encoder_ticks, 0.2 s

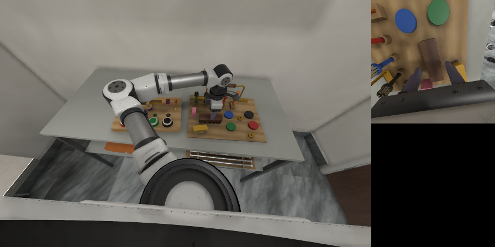R joints -45 92 90 117 88 89 16, 664 -105 84, 0 0 -100, -100 -4 0, 59. Torso joints 578. Base. Head 4 56. Camera 241 5 597, 56 4 -83, 7 -100 0
1541,3098,3072,3378,3049,3060,2227,59,578,0,0,2048,2092,2685

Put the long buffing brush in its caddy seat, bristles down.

1539,3091,3084,3378,3060,3053,2228,59,578,0,0,2048,2092,2685
